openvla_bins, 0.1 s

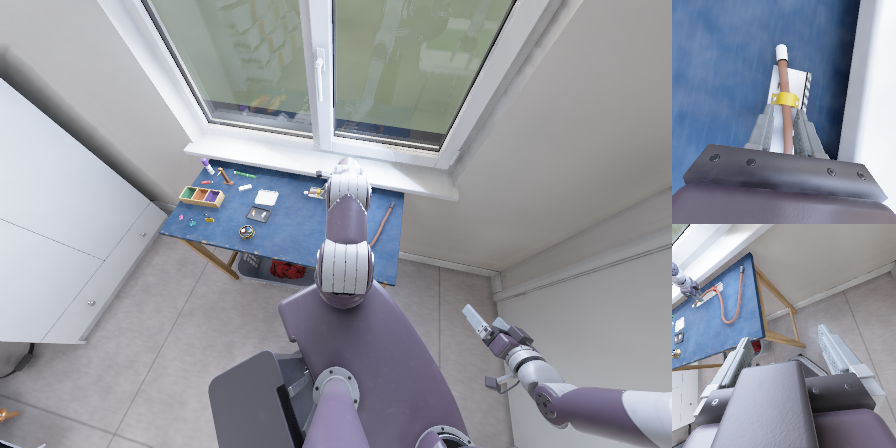R 406 257 615, -1 -31 95, 91 40 14, 94. L -59 -157 1103, -47 28 83, 22 -88 42, 29. Camera 901, 0 -50 -87

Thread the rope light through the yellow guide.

128 128 128 128 128 128 255 128 127 124 128 129 130 99
